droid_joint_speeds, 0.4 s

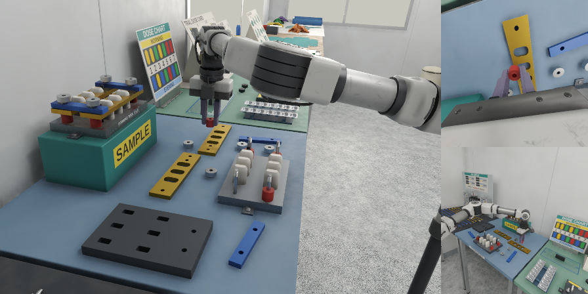R joints -17 101 94 84 78 87 28, 764 -245 55, 0 0 -100, -100 8 0, 23. Torso joints 596. Base. Camera 596 683 429, 13 -89 -44, -99 -16 4

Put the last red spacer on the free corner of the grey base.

[-0.66, 0.10, -0.15, 0.61, -0.08, 0.01, 0.03, 1.00, 0.000, 0.000, 0.000, 0.000]
